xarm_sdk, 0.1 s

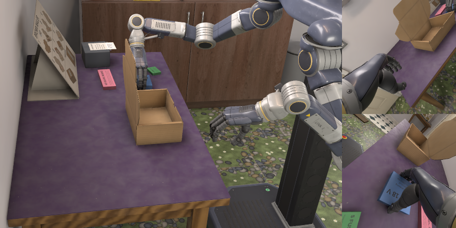R 536 -311 17, 0 0 -100, 4 100 0, 95, tips 15 -10 124, 21 99 126, 4 99 125, -12 100 122, -28 96 107. L 398 332 155, 24 -11 -97, -88 41 -26, 40, tips 15 -19 124, 21 -74 125, 4 -75 125, -13 -75 122, -27 -77 109. Base. Camera 834 1360 876, -22 -83 -51, -97 21 7
right.set_servo_cartesian([536.5, -310.6, 16.7, -179.8, 0.1, 177.5])
right.set_gripper_position(837)
right.move_thumb(15.0, -10.3, 123.6)
right.move_index(21.0, 99.2, 125.6)
right.move_middle(3.9, 99.4, 125.1)
right.move_ring(-12.3, 99.6, 121.8)
right.move_little(-27.6, 95.5, 106.8)
left.set_servo_cartesian([398.3, 331.5, 155.0, -164.8, -0.1, -114.9])
left.set_gripper_position(355)
left.move_thumb(14.8, -19.4, 124.4)
left.move_index(21.2, -74.4, 125.3)
left.move_middle(4.0, -74.6, 125.1)
left.move_ring(-12.6, -74.8, 121.9)
left.move_little(-27.1, -77.0, 109.1)
base.move(0.0, 0.0, 0.0)

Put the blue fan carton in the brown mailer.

right.set_servo_cartesian([536.4, -310.3, 16.0, -180.0, 0.0, 177.5])
right.set_gripper_position(704)
right.move_thumb(15.7, 10.8, 127.3)
right.move_index(21.1, 88.2, 127.3)
right.move_middle(3.9, 91.9, 125.2)
right.move_ring(-12.3, 96.5, 122.4)
right.move_little(-27.6, 94.0, 107.6)
left.set_gripper_position(357)
left.move_thumb(15.0, -19.7, 124.4)
left.move_index(21.2, -74.0, 125.2)
left.move_middle(3.9, -74.6, 125.2)
left.move_ring(-12.6, -74.6, 121.8)
left.move_little(-27.2, -76.8, 109.1)
base.move(-0.1, 0.1, 0.0)
